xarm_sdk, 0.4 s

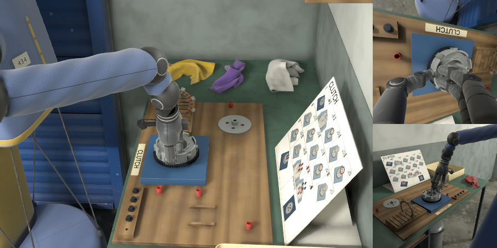R 667 -161 895, -6 34 -94, -18 92 34, 12, tips 0 -18 177, 15 16 178, -15 16 178. Base. Camera 1049 -1318 1805, -23 80 -56, 96 26 -3
arm.set_servo_cartesian([667.0, -160.8, 895.4, 160.1, 0.3, -169.4])
arm.set_gripper_position(68)
arm.move_thumb(0.0, -18.4, 176.6)
arm.move_index(15.2, 16.2, 178.1)
arm.move_middle(-15.2, 16.3, 178.1)
base.move(0.0, 0.0, 0.0)

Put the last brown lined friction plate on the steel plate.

arm.set_servo_cartesian([666.5, -159.7, 911.2, 160.9, 0.3, -169.4])
arm.set_gripper_position(70)
arm.move_thumb(0.0, -17.7, 176.6)
arm.move_index(15.2, 16.5, 178.2)
arm.move_middle(-15.2, 16.6, 178.2)
base.move(0.0, -0.1, 0.0)
